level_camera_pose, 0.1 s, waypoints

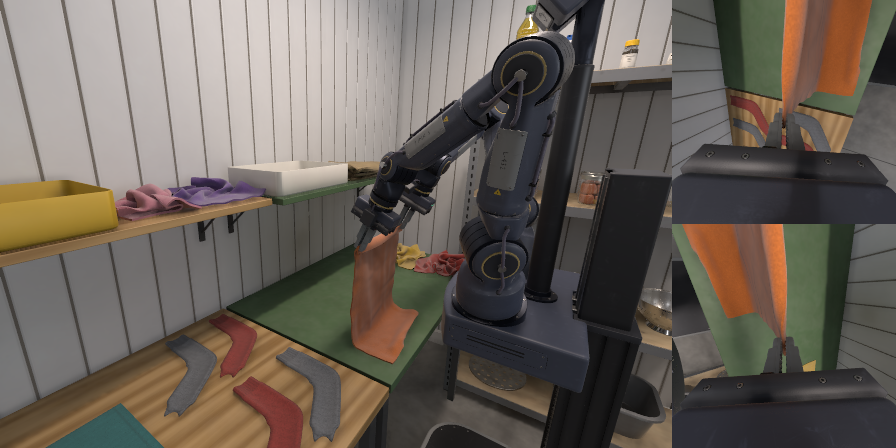R 214 275 1003, -34 91 24, -74 -41 52, 5. L 67 275 795, -34 91 23, 74 42 -52, 5. Base. Camera 585, 0 27 96, 100 -1 0
R553569501466591524426459552005 L517569449466591523574542448005 B500500500

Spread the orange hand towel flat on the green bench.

R566553492476596517422471555007 L530553440475595517578530445007 B500501500
